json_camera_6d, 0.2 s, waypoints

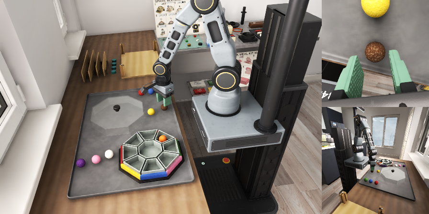R 15 -31 1208, 4 80 59, -62 -45 65, 40. Base. Camera 753, -5 -80 -59
{"arm": {"position": [0.015, -0.031, 1.208], "rotation": [-0.787, 0.394, -0.475, -0.615, -0.447, 0.649], "gripper": 0.040}, "base": [0.000, 0.000, 0.000]}

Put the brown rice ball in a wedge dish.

{"arm": {"position": [0.015, -0.019, 1.217], "rotation": [-0.787, 0.394, -0.475, -0.616, -0.447, 0.649], "gripper": 0.040}, "base": [0.000, 0.000, 0.000]}
